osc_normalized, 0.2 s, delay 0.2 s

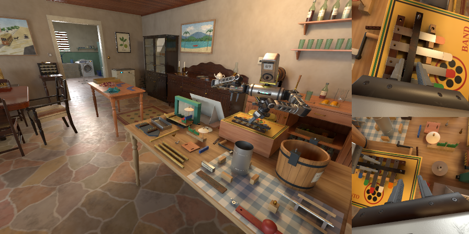R 423 -184 320, 54 11 -84, 21 -98 0, 37. L 505 9 196, -10 -49 -86, -98 21 0, 33. Base. Camera 1853 239 729, -74 -55 -39, -60 80 2

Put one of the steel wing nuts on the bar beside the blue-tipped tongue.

[0.000, 0.000, 0.000, 0.000, 0.000, 0.000, 0.33, -0.022, 0.040, 0.111, 0.000, 0.000, 0.098, 0.41, 0.000, 0.000, 0.000]
